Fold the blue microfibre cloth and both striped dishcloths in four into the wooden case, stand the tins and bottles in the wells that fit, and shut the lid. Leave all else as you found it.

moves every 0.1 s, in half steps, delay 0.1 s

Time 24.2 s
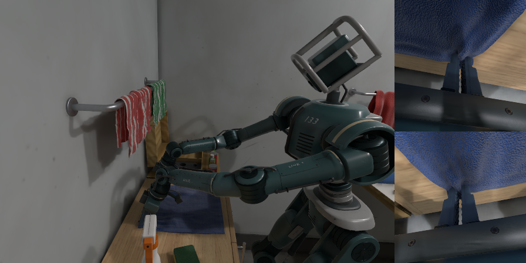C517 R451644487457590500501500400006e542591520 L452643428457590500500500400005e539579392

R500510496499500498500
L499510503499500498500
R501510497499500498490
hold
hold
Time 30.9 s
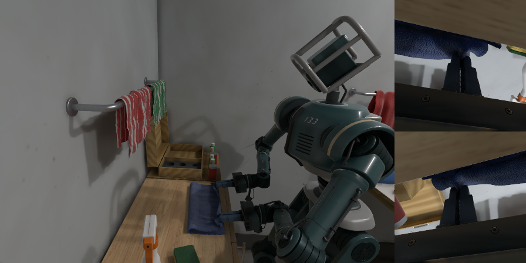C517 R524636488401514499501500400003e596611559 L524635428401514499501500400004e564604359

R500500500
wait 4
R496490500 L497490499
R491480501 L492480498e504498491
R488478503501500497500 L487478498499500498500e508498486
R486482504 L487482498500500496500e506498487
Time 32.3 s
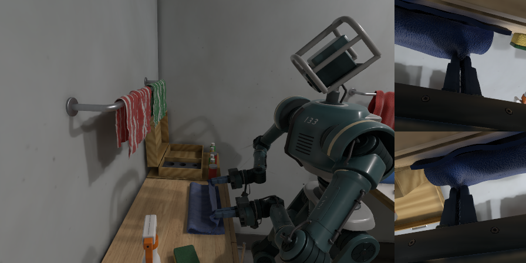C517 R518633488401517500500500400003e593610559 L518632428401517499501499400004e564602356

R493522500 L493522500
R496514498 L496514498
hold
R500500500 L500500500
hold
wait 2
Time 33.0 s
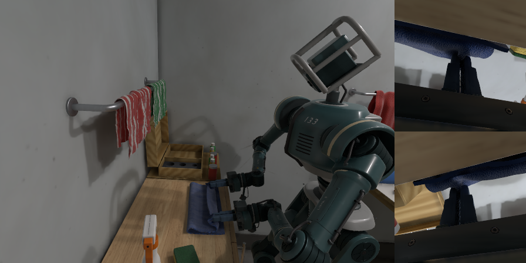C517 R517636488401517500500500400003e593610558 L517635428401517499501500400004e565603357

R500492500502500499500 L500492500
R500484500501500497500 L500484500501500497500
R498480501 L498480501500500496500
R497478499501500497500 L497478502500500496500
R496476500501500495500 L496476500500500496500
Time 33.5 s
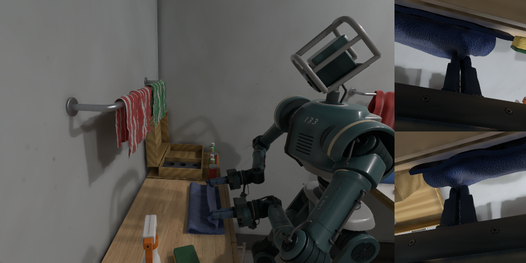C517 R517632488402519500500500400003e592609559 L517631428402520499501500400004e564602356

R496472500501500495500 L493472500501500495500
R493470500500500496500 L493470500501500495500e488482495
R490470499500500496500 L491470501501500495500e486480496
R490468499500498493500 L488470500500500493500
R488468500500498493500 L486468499500500493500
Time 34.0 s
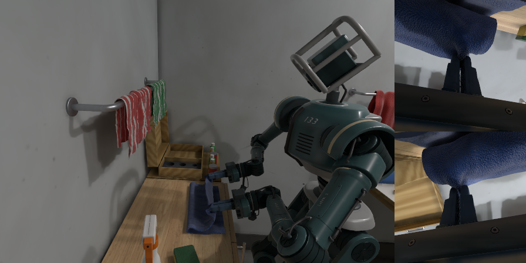C517 R515623488403525499501500400003e589607560 L515623428403525500500500400004e562597354

R481468499500500493500 L483468498500500493500
R478468499500500493500 L478468499499500491500
R476468498499500491500e467490496 L474470499499500491500
R474474499499500491500e467490496 L471474498500500493500
R471480498500500493500e471492494 L471480498500500493500
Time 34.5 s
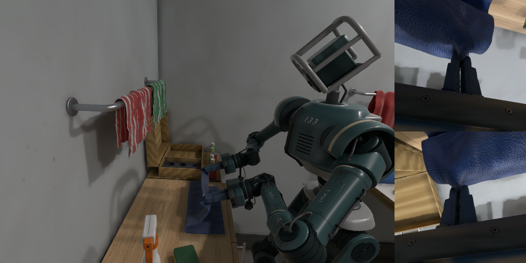C517 R508615488405532499501500400003e582605560 L509614428405532500500500400004e559592353

R474486499500500493500 L474486499499498494500
R474490499500500493500 L474490499499500494500
R472492500500500493500 L472492500500500493500e488480500
R474494499500500496500 L473494497501500495500
R476496498500500496500 L476496498500500496500
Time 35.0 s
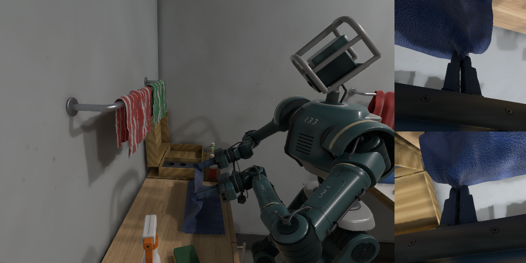C517 R501612487407538499501500400003e576603558 L501611428408538500500500400004e556588353

R478498499500500496500 L480498498500500496500
R483498498500500496500 L482498501501500497500
R491500501 L488500500501500497500
hold
R500500500
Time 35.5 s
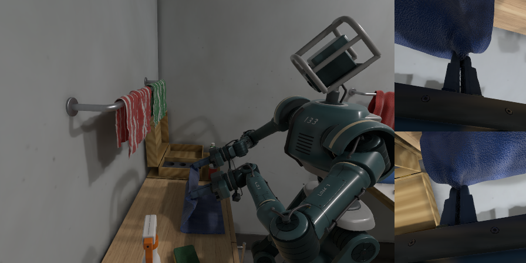C517 R497612487409541499501500400003e574603557 L498611427409541500501500400004e555587353

R500500500
hold
hold
hold
L503500501
R501502502
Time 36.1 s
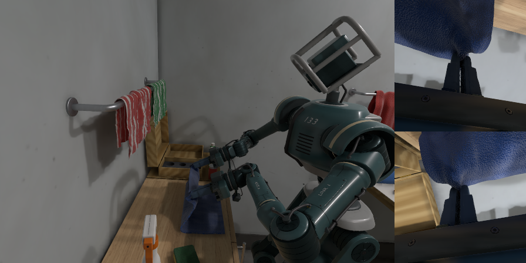C517 R497612487409541499501500400003e574603557 L498611427409541500501500400004e555587353

hold
hold
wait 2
R502504499501500502500 L502506499499500503500
R506510499 L504512500
R509516499500500504500 L507516500500500504500
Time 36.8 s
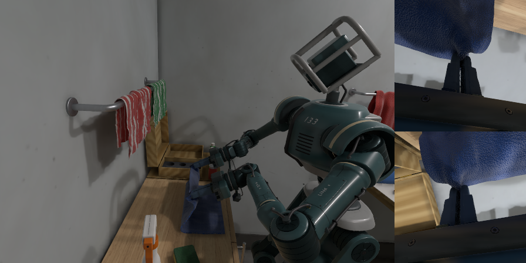C517 R498613487408540500501500400003e575603557 L498612427408540500500500400004e556588353

R509518499 L509518499500500504500
R509520499500500504500 L509520499499500505500
R510522501501500506500 L509522499500500507500
R513524502500500507500 L512524500500500507500e506512503
R514524501501500509500 L516524500500500507500e506512503
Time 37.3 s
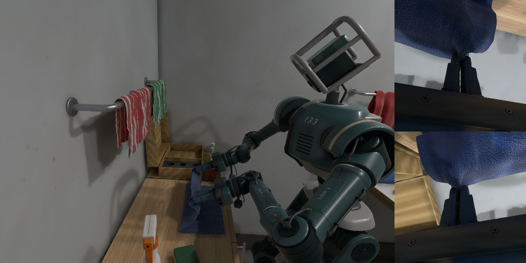C517 R500618487406535500501501400003e580606557 L501618427406535500501500400004e558591353

R516524500501500509500 L517524502501500509500e507516505
R518526499501500509500 L519526501499500510500
R517524502499500510500 L519526501499500510500
R519524501499500510500e518504503 L519524501501500509500
R522524501499500510500 L522524501499500510500
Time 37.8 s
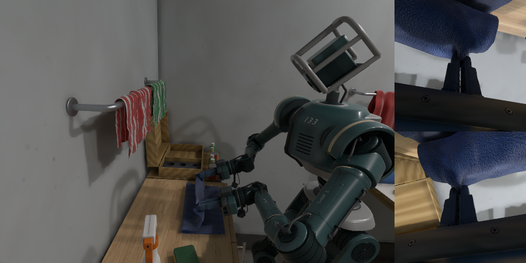C517 R505625487404527499501500400003e585608558 L506625427404527499501500400004e561596354

R520524502502500511500 L522524501500500512500
R520524502501500509500 L522524501502500511500
R519520501499500510500 L519520501501500509500
R519520501501500509500 L518520499498500508500
R516518500501500509500 L519518501500500507500
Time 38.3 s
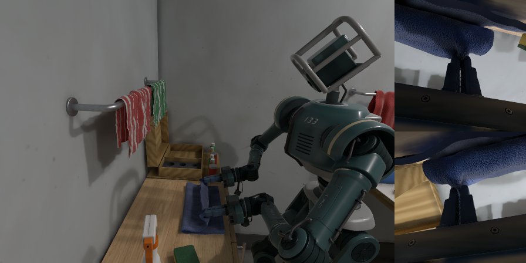C517 R511631488402518499501501400003e591610558 L511631428402518499501500400004e564601356

R514514501500500507500 L517516502501500509500
R516514500500500507500 L515514503500500507500
R514512501 L514510501500500504500
R510508501500500504500 L512510500500500504500e500504504
R505504501
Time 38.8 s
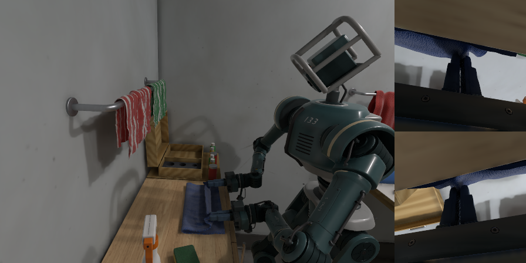C517 R515635488401512499501501400003e594611557 L515634428401511499501500400004e566604358

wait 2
R500500500
hold
R502502499499500503500 L504500500
R507504500498500504500 L509500499499500503500
R510504501498500504500 L511502498500502504500
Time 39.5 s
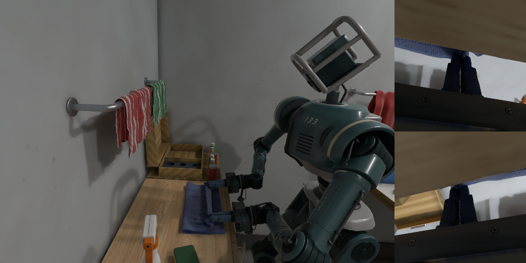C517 R516636488400509499501500400003e594612557 L516635428401510499501500400004e566605358

R512502500500500504500 L512502500501502506500
R512502500500500504510 L512502500500500504505
R510502501499500503506 L510502501
R510504501500500500508 L509504499500500500509
R510502501 L512504500
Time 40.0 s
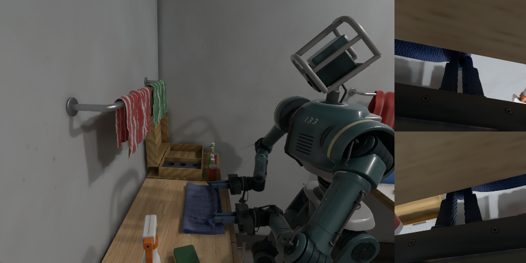C517 R519636488400507499501500400009e596612557 L519635428400507499500500400012e567606358

R512500500500500500510 L513502499500500500508
R516500500 L516500500
R519500501499502498506e502498503 L519498501500500500506
R524498502501502497500 L524496502501500497500
R528494500501500495500 L529494502501500495500
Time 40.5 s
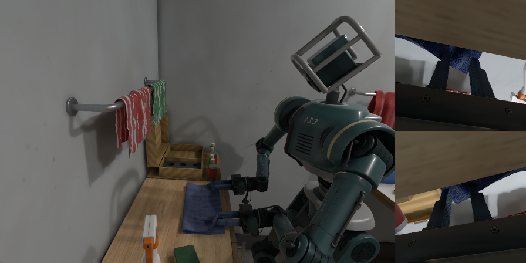C517 R523636488400507500500499400030e598612558 L524635428400507500500500400031e569607358

R532492503500500493500 L531492501500500493500
R532488503499500491500 L531490501499500491500e517510493
R531486501500500488500 L528486500499498487500e520510491
R521488500501500490503 L521488500498500489500
L510494501500500496500
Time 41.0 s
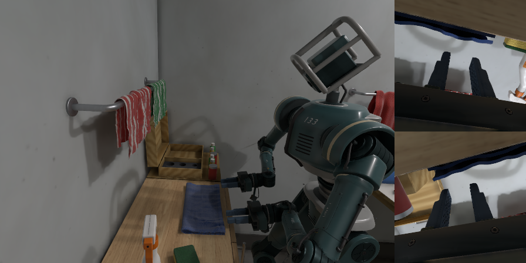C517 R531633488401516500500500400030e601610561 L532632428401516499501500400031e573609356

R500500500499500498500
R500500500
hold
hold
hold
R498492497500500496500
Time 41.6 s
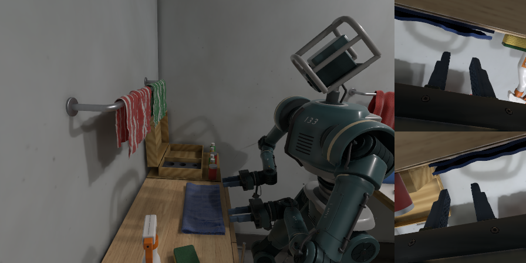C517 R532633488402517499500500400033e601610561 L532632428402517499501500400031e573609356

R496482493500500488500
R494474490500500484500
R493474488501500481503
R492472486501500481500
R491470484501498478500
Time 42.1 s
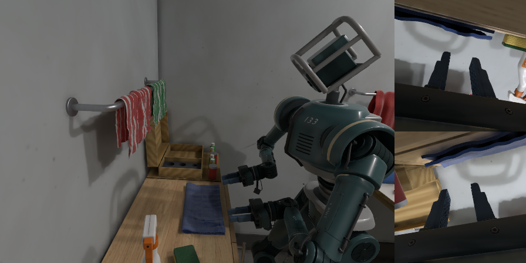C517 R530628486405530500500500400036e598611559 L532632428402517499501500400031e573609356

R489472481500498477500
R488474479501500474504
R485476479500500472500e449516460
R485482479502500471500e445512458
R486488476501500469500e448514449
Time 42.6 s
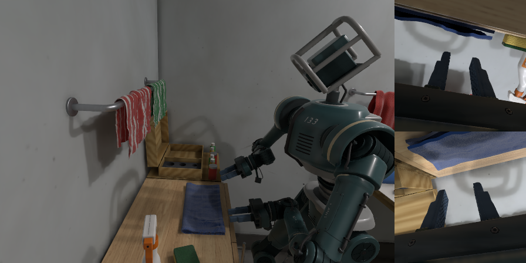C517 R527621481414552499501500400040e586615550 L532632428402517499501500400031e573609356

R484494472501500469504
R480502470501498469500
R476508467502498467500
R473510465502500467500
R469512462500500468503
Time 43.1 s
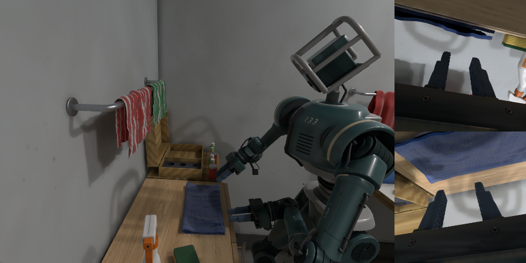C517 R521620473434575499501500400044e573617534 L532632428402517499501500400031e573609356

R469516462500500468500
R469518462500500468500
R471520466501500469500
R475520468502500471503
R481522474500500472500
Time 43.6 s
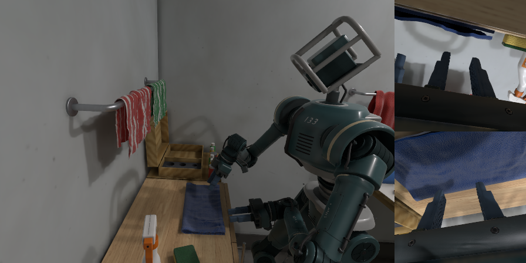C517 R513625463460591500501500400050e563615518 L532632428402517499501500400031e573609356

R486522480499500475500
R490526487501500481500
R494530490501500486500
R496536493499500491500
R497542495499500494500
